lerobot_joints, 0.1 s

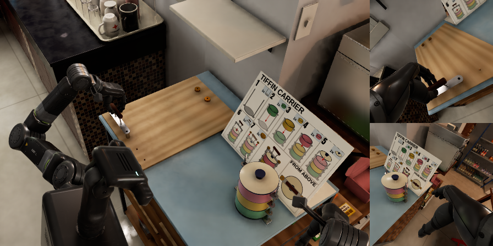R joints 118 46 -57 78 -84 92 -160, 585 -227 256, -11 27 -96, 92 39 0, 96, tips 15 -12 123, 21 106 124, 4 106 125, -13 107 122, -28 104 102. L joints 141 118 -83 120 89 -94 9, 311 528 102, 0 0 -100, -99 -14 0, 14, tips 15 -29 124, 24 -58 125, 6 -58 125, -10 -40 66, -21 -39 59. Torso joints 116. Base. Camera 111 -484 1088, 30 62 -73, 90 -43 1
{"right_j1.pos": 117.8, "right_j2.pos": 45.8, "right_j3.pos": -56.7, "right_j4.pos": 78.4, "right_j5.pos": -83.7, "right_j6.pos": 92.4, "right_j7.pos": -160.0, "right_grip.pos": 100, "right_thumb_x.pos": 14.9, "right_thumb_y.pos": -12.0, "right_thumb_z.pos": 123.1, "right_index_x.pos": 21.1, "right_index_y.pos": 105.6, "right_index_z.pos": 124.2, "right_middle_x.pos": 4.0, "right_middle_y.pos": 106.3, "right_middle_z.pos": 125.3, "right_ring_x.pos": -12.5, "right_ring_y.pos": 106.7, "right_ring_z.pos": 121.6, "right_little_x.pos": -28.1, "right_little_y.pos": 104.4, "right_little_z.pos": 102.2, "left_j1.pos": 141.5, "left_j2.pos": 117.9, "left_j3.pos": -83.5, "left_j4.pos": 120.3, "left_j5.pos": 88.6, "left_j6.pos": -94.5, "left_j7.pos": 8.6, "left_grip.pos": 15, "left_thumb_x.pos": 15.3, "left_thumb_y.pos": -28.6, "left_thumb_z.pos": 124.2, "left_index_x.pos": 24.0, "left_index_y.pos": -58.0, "left_index_z.pos": 125.3, "left_middle_x.pos": 6.4, "left_middle_y.pos": -57.9, "left_middle_z.pos": 125.4, "left_ring_x.pos": -10.0, "left_ring_y.pos": -40.0, "left_ring_z.pos": 65.9, "left_little_x.pos": -21.4, "left_little_y.pos": -38.8, "left_little_z.pos": 59.1, "t1.pos": 115.5, "forward.pos": 0.0, "left.pos": 0.0, "turn_left.pos": 0.0}

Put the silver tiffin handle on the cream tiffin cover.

{"right_j1.pos": 117.8, "right_j2.pos": 45.8, "right_j3.pos": -56.7, "right_j4.pos": 78.4, "right_j5.pos": -83.7, "right_j6.pos": 92.4, "right_j7.pos": -160.0, "right_grip.pos": 100, "right_thumb_x.pos": 14.9, "right_thumb_y.pos": -12.0, "right_thumb_z.pos": 123.1, "right_index_x.pos": 21.1, "right_index_y.pos": 105.6, "right_index_z.pos": 124.3, "right_middle_x.pos": 3.9, "right_middle_y.pos": 106.3, "right_middle_z.pos": 125.3, "right_ring_x.pos": -12.6, "right_ring_y.pos": 106.7, "right_ring_z.pos": 121.6, "right_little_x.pos": -28.2, "right_little_y.pos": 104.3, "right_little_z.pos": 102.2, "left_j1.pos": 141.5, "left_j2.pos": 117.9, "left_j3.pos": -83.5, "left_j4.pos": 120.3, "left_j5.pos": 88.6, "left_j6.pos": -94.4, "left_j7.pos": 8.6, "left_grip.pos": 0, "left_thumb_x.pos": 19.3, "left_thumb_y.pos": -64.6, "left_thumb_z.pos": 109.2, "left_index_x.pos": 21.0, "left_index_y.pos": -42.0, "left_index_z.pos": 118.3, "left_middle_x.pos": 5.4, "left_middle_y.pos": -40.9, "left_middle_z.pos": 116.4, "left_ring_x.pos": -10.0, "left_ring_y.pos": -40.0, "left_ring_z.pos": 63.1, "left_little_x.pos": -20.6, "left_little_y.pos": -38.8, "left_little_z.pos": 56.2, "t1.pos": 115.6, "forward.pos": 0.1, "left.pos": -0.1, "turn_left.pos": 0.0}
